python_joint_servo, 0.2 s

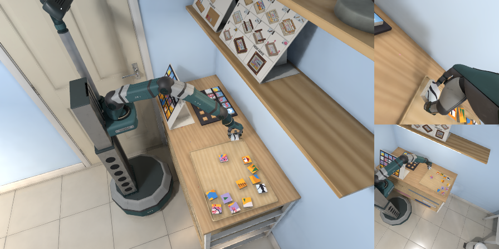R joints 28 63 65 19 -16, 698 -329 75, -12 -13 -98, 96 -25 -8, 29, tips 15 16 124, 15 77 125, 7 43 67. Torso joints 677. Base. Camera 162 -1058 1227, 19 62 -76, 93 -36 -6
arm.servo_j([0.483, 1.098, 1.140, 0.325, -0.283])
arm.gripper.move(0.029)
arm.move_thumb(0.015, 0.016, 0.124)
arm.move_index(0.015, 0.077, 0.125)
arm.move_middle(0.007, 0.043, 0.067)
torso.move(0.677)
base.move(0.000, 0.000, 0.000)

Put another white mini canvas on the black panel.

arm.servo_j([0.492, 1.097, 1.078, 0.555, 0.065])
arm.gripper.move(0.014)
arm.move_thumb(0.015, 0.022, 0.123)
arm.move_index(0.016, 0.072, 0.125)
